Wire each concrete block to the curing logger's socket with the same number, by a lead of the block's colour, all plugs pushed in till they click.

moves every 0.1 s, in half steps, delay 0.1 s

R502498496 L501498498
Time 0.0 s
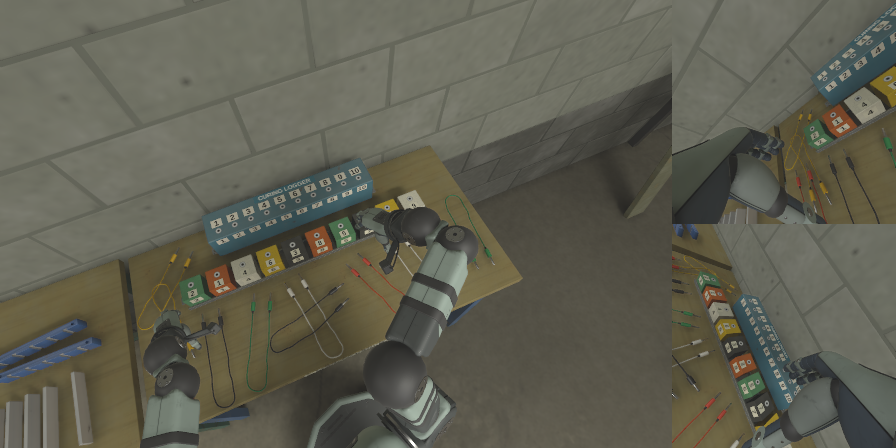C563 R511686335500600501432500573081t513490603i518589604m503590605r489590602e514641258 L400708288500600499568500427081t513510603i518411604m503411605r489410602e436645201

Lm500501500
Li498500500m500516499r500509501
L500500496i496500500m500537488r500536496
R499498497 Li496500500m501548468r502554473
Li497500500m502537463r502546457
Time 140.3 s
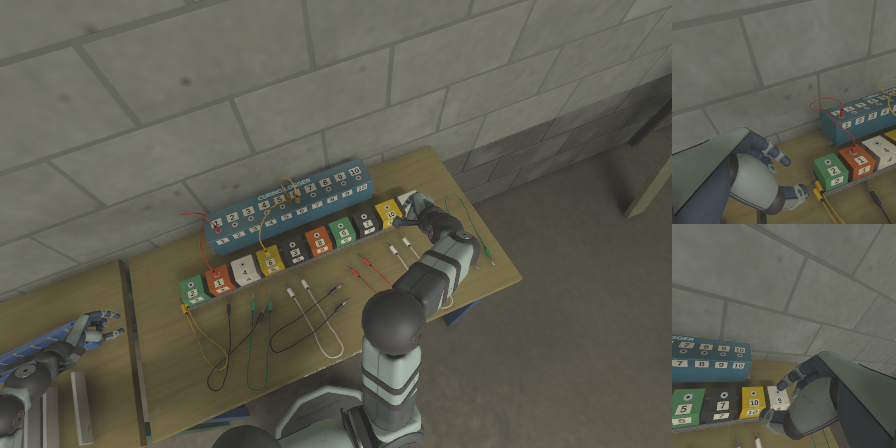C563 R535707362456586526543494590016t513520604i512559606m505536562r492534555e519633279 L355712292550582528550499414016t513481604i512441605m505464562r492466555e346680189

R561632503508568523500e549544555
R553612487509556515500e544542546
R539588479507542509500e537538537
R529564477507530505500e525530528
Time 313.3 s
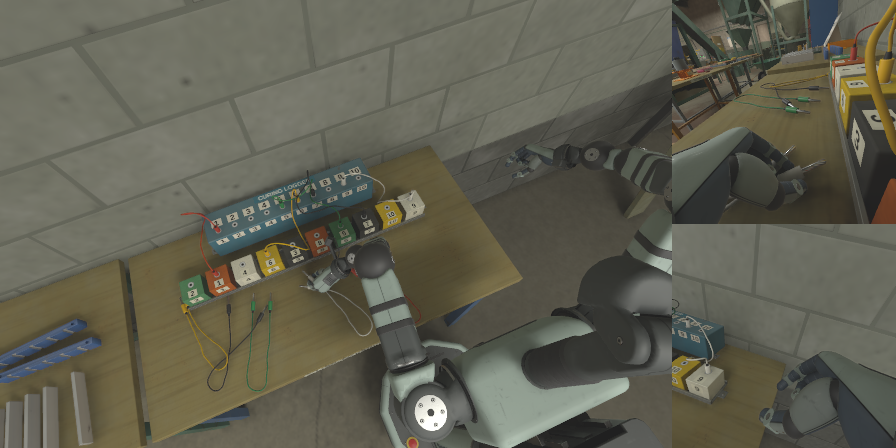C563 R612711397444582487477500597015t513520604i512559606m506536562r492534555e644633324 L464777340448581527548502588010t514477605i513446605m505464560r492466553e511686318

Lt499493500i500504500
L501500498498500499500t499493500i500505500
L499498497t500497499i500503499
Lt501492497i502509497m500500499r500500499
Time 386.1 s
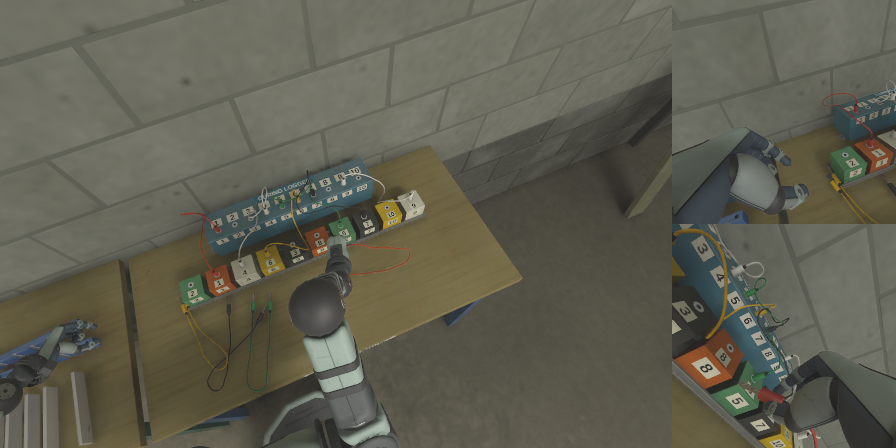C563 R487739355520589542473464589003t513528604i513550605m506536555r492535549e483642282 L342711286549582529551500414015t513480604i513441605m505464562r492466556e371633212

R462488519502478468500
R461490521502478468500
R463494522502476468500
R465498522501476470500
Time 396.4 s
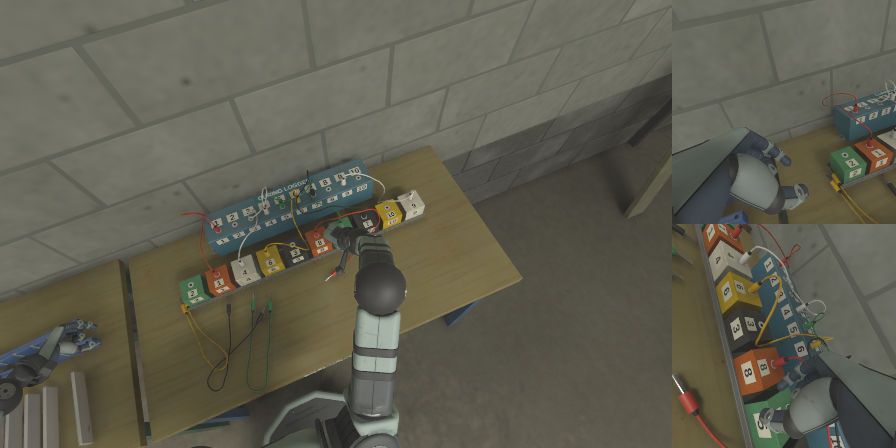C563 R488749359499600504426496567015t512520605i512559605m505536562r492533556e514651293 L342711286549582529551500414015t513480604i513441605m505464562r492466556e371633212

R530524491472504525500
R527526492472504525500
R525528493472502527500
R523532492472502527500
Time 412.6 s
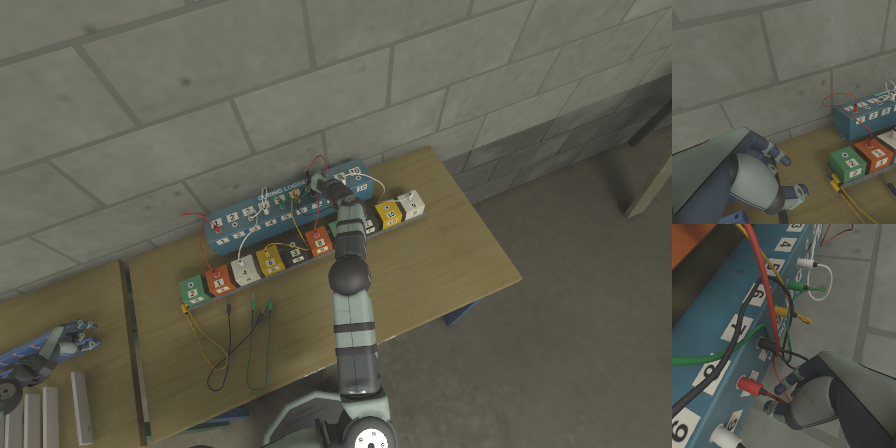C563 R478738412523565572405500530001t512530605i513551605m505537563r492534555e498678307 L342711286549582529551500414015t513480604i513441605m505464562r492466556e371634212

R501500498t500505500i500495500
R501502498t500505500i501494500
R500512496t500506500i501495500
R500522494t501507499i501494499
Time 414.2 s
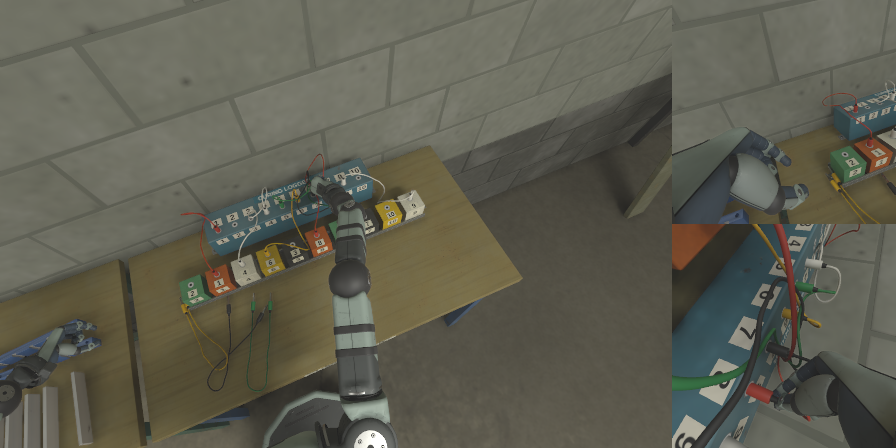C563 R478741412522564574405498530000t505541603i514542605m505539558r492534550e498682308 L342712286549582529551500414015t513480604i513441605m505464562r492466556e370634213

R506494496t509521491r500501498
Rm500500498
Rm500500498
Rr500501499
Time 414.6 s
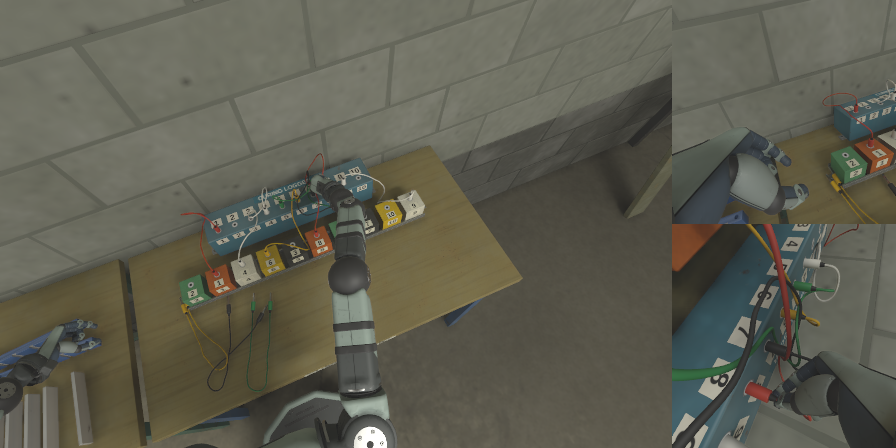C563 R478741412522565572405499530000t506541603i514542605m505539556r492535548e498681308 L342711286549582529551500414015t513480604i513441605m505464562r492466556e371634212

Ri504479489
R504494495t508511496i503487494m500499500r500500501
Rt507493500i500504499m500497504r500499504
Rt507482501i499516500m500498503r500500506
R502496494t506478501i499517500m500497505r500500506
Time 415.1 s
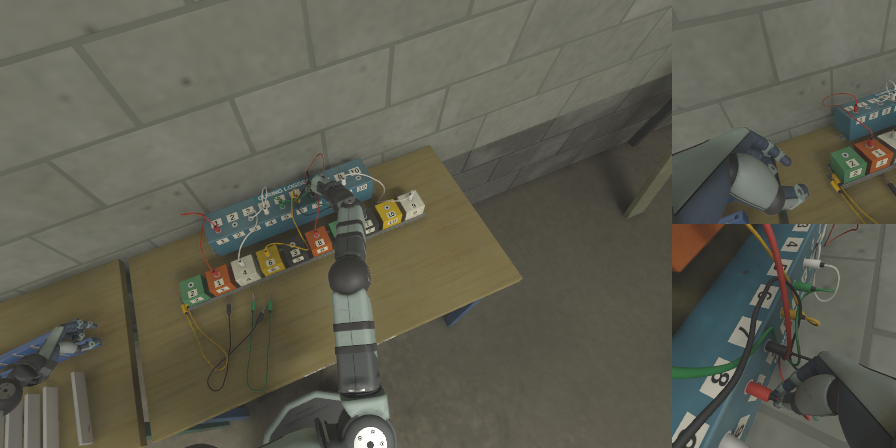C563 R478741412523565572405500530000t507539603i514544605m505538558r492535550e498680308 L342711286549582529551500414015t513480604i513441605m505464562r492466556e371633212

Rt506479500m500499503r500499504
Rt501489500i499506500m500499503r500499503
R499486493t500497500
R499474487
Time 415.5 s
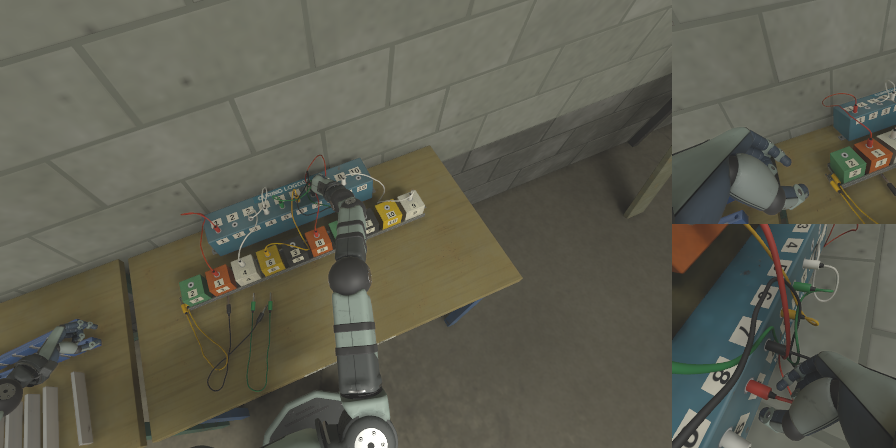C563 R479741412523565572405500530018t513518604i513559605m505536562r492534555e497679307 L342711286549582529551500414015t513480604i513441605m505464562r492466556e371634212

R500460478t500502500
R502454473
R502450468
R500452468
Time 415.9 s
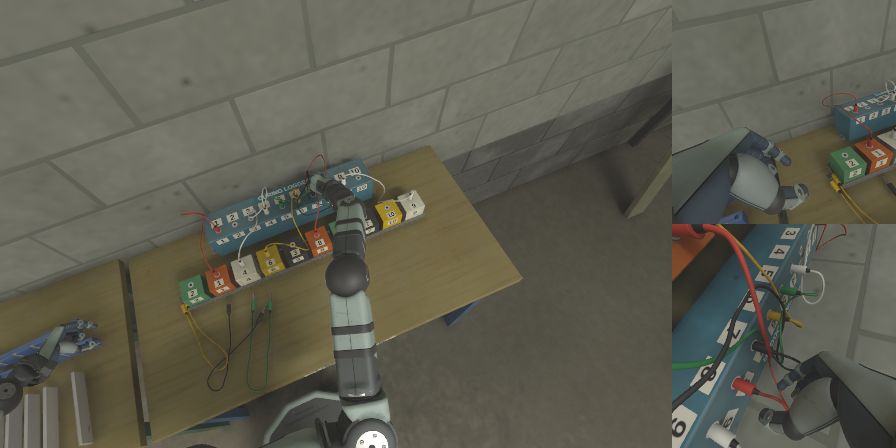C563 R478731407523565572405500530016t513519604i513559605m505536562r492534556e496668304 L342711286549582529551500414015t513480604i513441605m505464562r492466556e371633212

R500454468
R500456468499502502500
R503456467493506508500t499500500
R504456465486510514500
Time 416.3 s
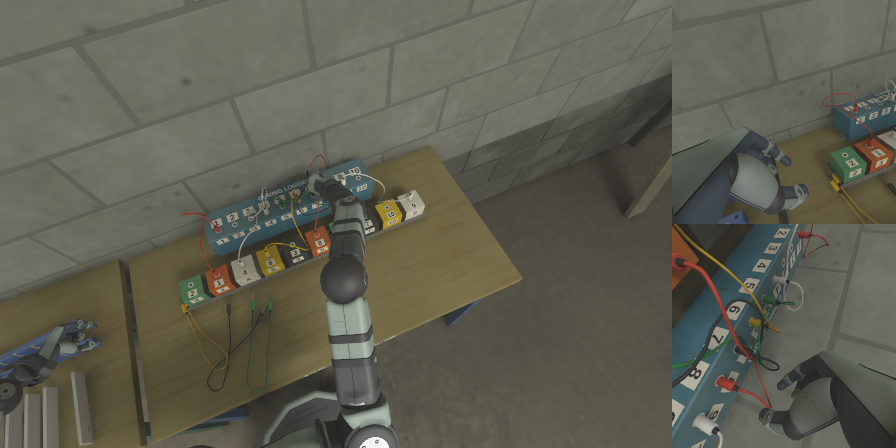C563 R478722400523567571405498532016t513519604i513559605m505536562r492534556e496657298 L342711286549582529551500414015t513480604i513441605m505464562r492466556e371634212

R503456462479514520500
R503458462478518523500
R504460463477518525500
R505462461477518525500
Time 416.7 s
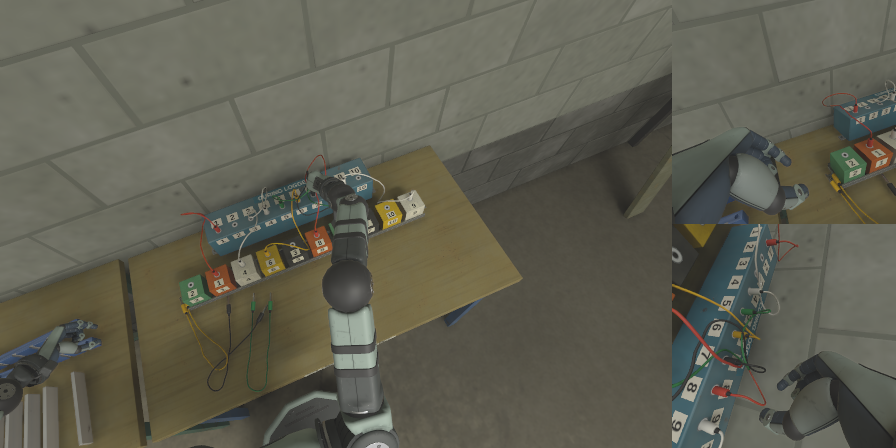C563 R479714392518580557411489544016t512519604i513559605m505536562r492534556e499649292 L342711286549582529551500414015t513480604i513441605m505464562r492466556e371634212

R504464458477518525500
R504464458478518523500
R505466457478518523500
R506470455478516523500
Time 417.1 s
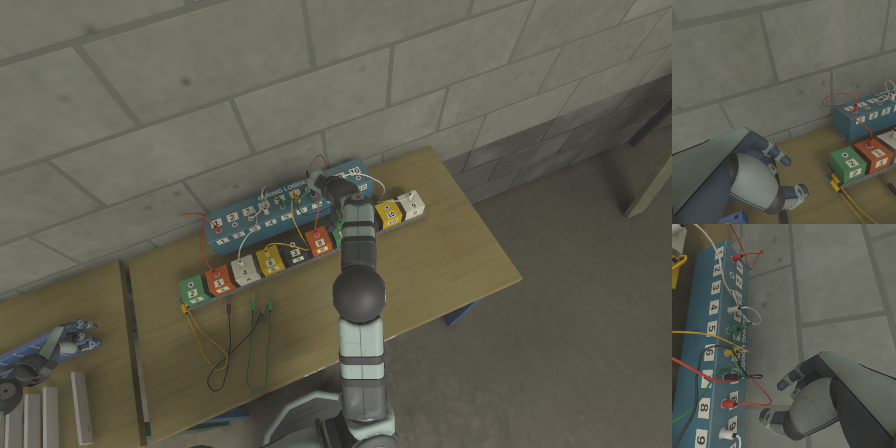C563 R479707383509591541420483557016t512519604i513559605m505536562r492534556e504642286 L342711286549582529551500414015t513480604i513441605m505464562r492466556e371634212

R506474453475516524500e536478476
R506476453475518524500e537480474
R509478452478518523500
R508480449478518523500
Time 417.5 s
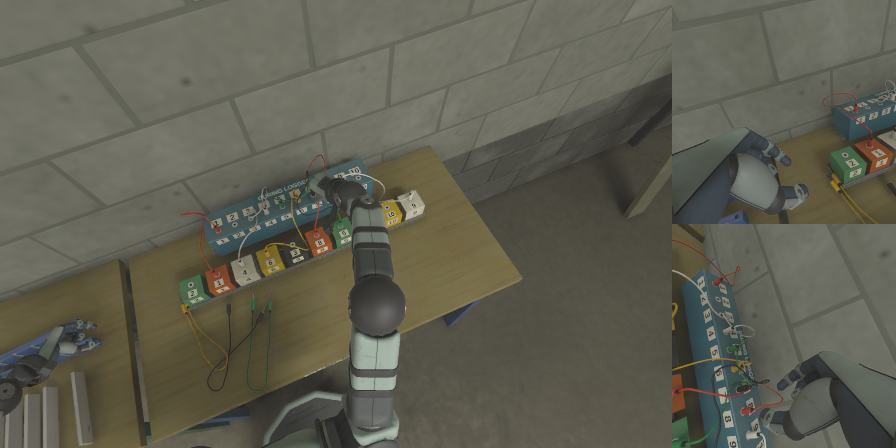C563 R480702374498597526430480568016t512519604i513559605m505536562r492534556e511637280 L342711286549582529551500414015t513480604i513441605m505464562r492466556e371633212

R508484449477518525500
R508488449478518523500
R509492447478516523500
R509494447478516523500
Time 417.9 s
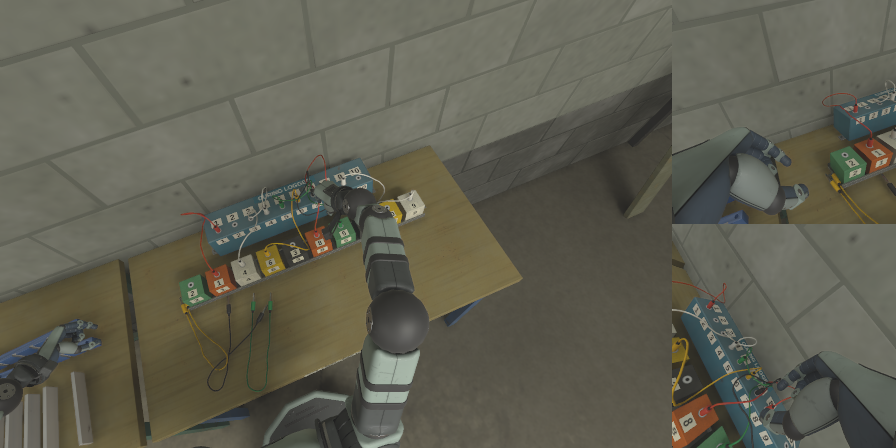C563 R481700362482598509444482581016t512519604i513559605m505536562r492534556e519634273 L342711286549582529551500414015t513480604i513441605m505464562r492466556e371633212

R509498447475518524500
R509502447475518524500
R509508447477518525500
R508516449478518523500e516496481
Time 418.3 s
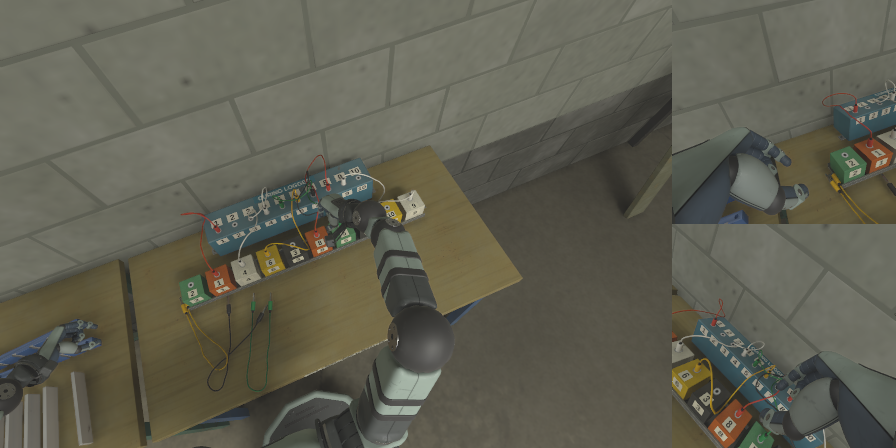C563 R482700352467594497457487589016t512519604i513559605m505536562r492534556e527633267 L342711286549582529551500414015t513480604i513441605m505464562r492466556e371634212

R507526455478518523500e503498493
R504534465478516523500e502504505
R503538482480514522500e504512521
R503538499482512517500e497514533
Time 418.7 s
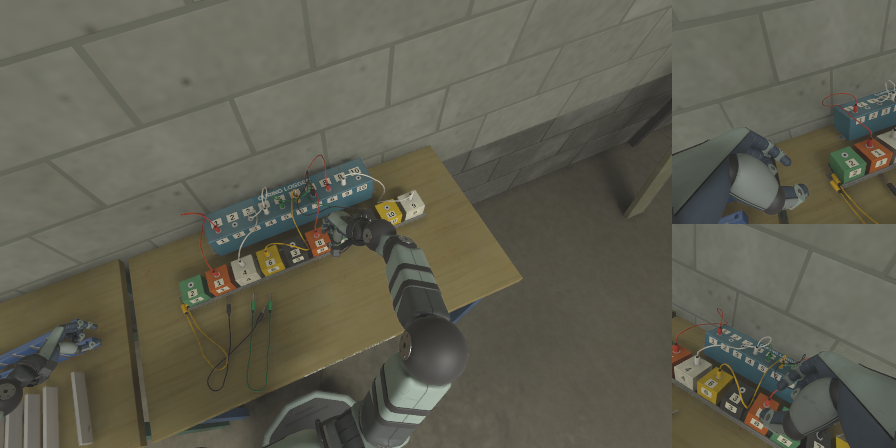C563 R483706344450586488470496595016t512519604i513559605m505536562r492534556e528633267 L342711286549582529551500414015t513480604i513441605m505464562r492466556e371634212

R501532509490508509500e495514533
R498520510e496512524
R498508506e498508514
R500500500e499504508
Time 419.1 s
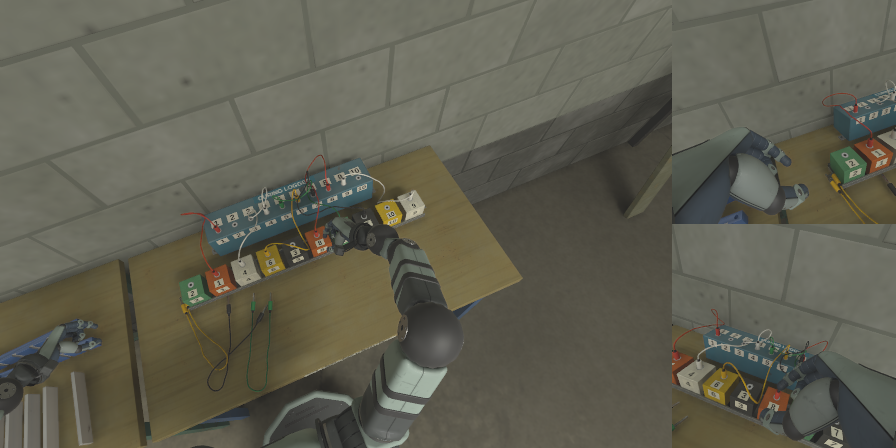C563 R482712346445582485474500597016t512519604i513559605m505536562r492534556e527635271 L342711286549582529551500414015t513480604i513441605m505464562r492466556e371633212

Re498502504
hold
hold
B500496500
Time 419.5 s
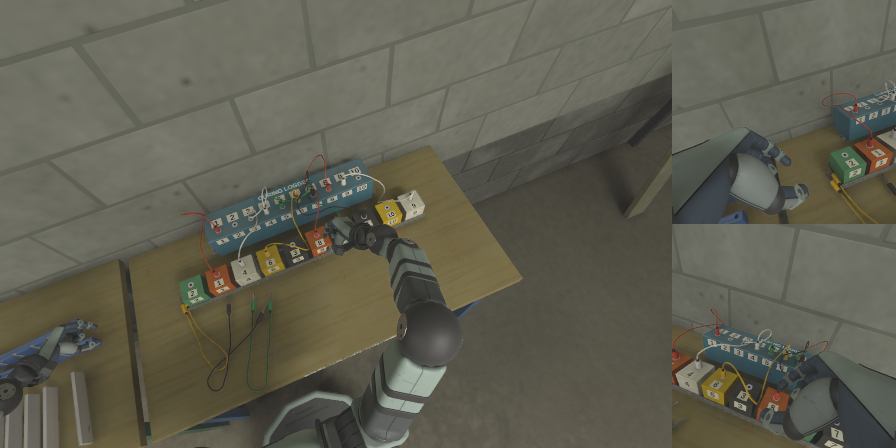C563 R482711346445582485474500597016t512519604i513559605m505536562r492534556e527635271 L342711286549582529551500414015t513480604i513441605m505464562r492466556e371633212

B500488500
B500480500
B500472500
B499464500
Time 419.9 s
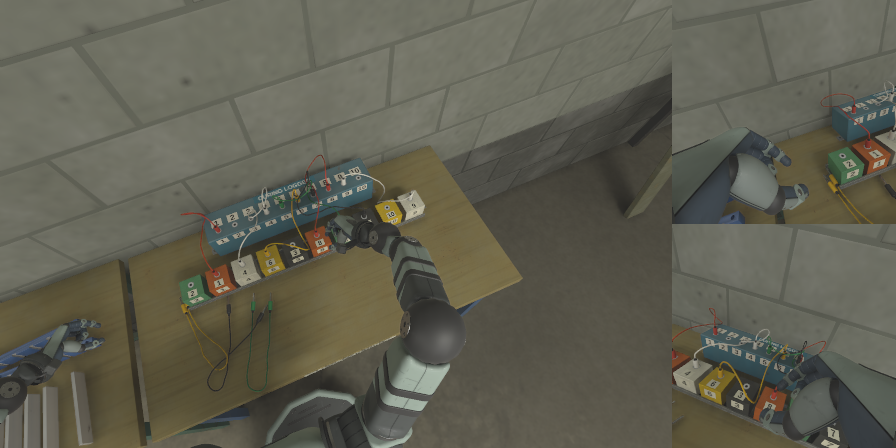C563 R489711348445582485474500597016t512519604i513559605m505536562r492534556e534635274 L348711289549582529551500414015t513480604i513441605m505464562r492466556e378633215

B499456500
B499450500
B500445500
B499440499
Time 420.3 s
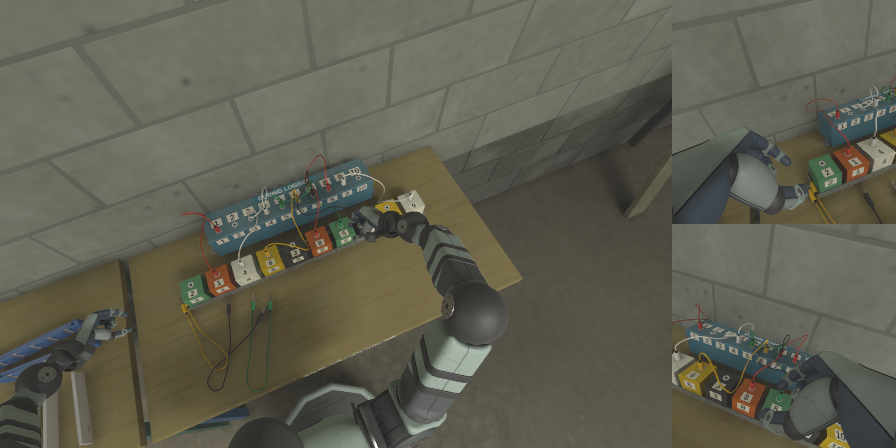C563 R508711356445582485474500597016t512519604i513559605m505536562r492534556e553635282 L367711297549582529551500414015t513480604i513441605m505464562r492466556e396633223

B499436499
B499435500
B500433500
B499432500
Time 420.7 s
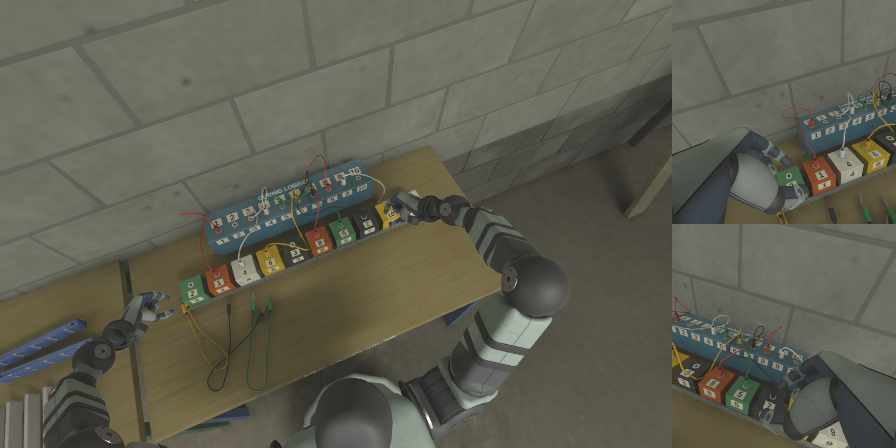C563 R531711365445582485474500597016t512519604i513559605m505536562r492534556e579635292 L390711306549582529551500414015t513480604i513441605m505464562r492466556e422633234

B499433500
B499434500
B499436499
B499440499
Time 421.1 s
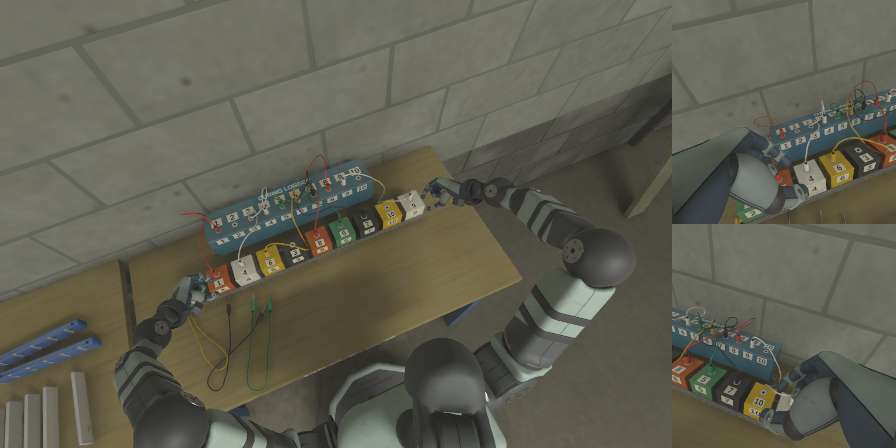C563 R560712377445582485474500597016t512519604i513559605m505536562r492534556e605635303 L420711318549582529551500414015t513480604i513441605m505464562r492466556e448633244

B500446500
B500452500
B499457500
B499465500
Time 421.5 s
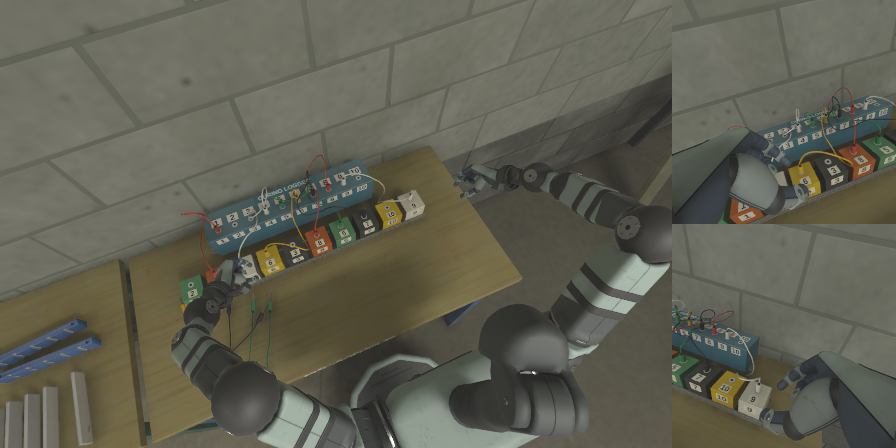C563 R578712385445582485474500597016t512519604i513559605m505536562r492534556e624635311 L438711326549582529551500414015t513480604i513441605m505464562r492466556e468634252

B500473500
B500480500
B500488500
hold
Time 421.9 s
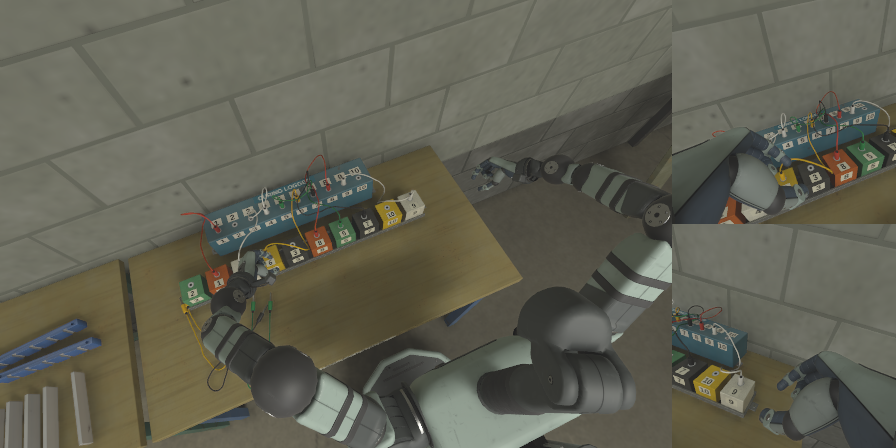C563 R589712389444582485474500597016t512519604i513559605m505536562r492534556e633635314 L448711330549582529551500414015t513480604i513441605m505464562r492466556e476634256

hold
hold
hold
hold
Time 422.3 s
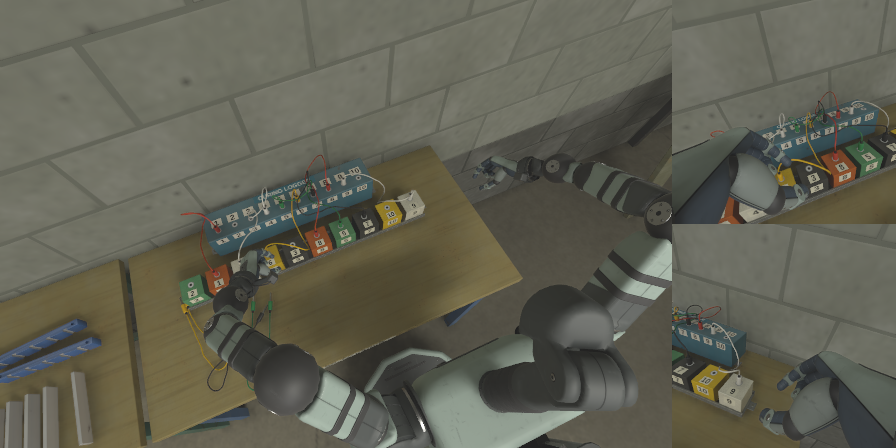C563 R588711389445582485474500597016t512519604i513559605m505536562r492534556e633635314 L447711330549582529551500414015t513480604i513441605m505464562r492466556e476633256

hold
hold
hold
hold
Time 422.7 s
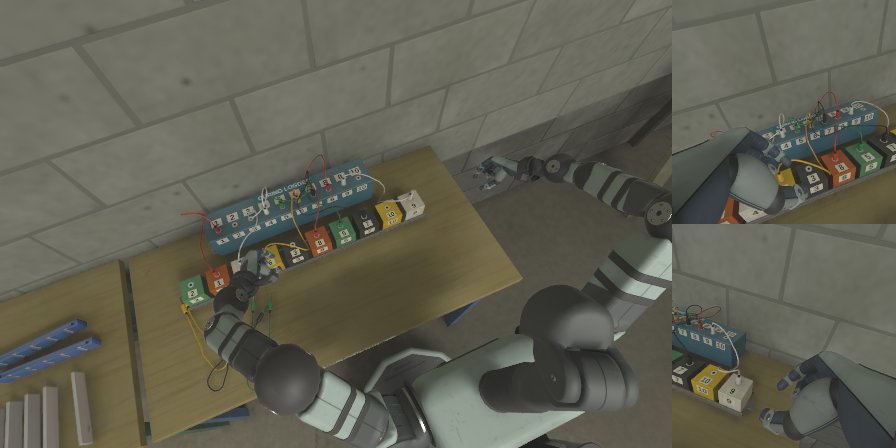C563 R589712389445582485474500597016t512519604i513559605m505536562r492534556e633635314 L448711330549582529551500414015t513480604i513441605m505464562r492466556e476633256

L486510481501492498500
L473526465503484499500
L461546452503480497500
L454560444503478497500
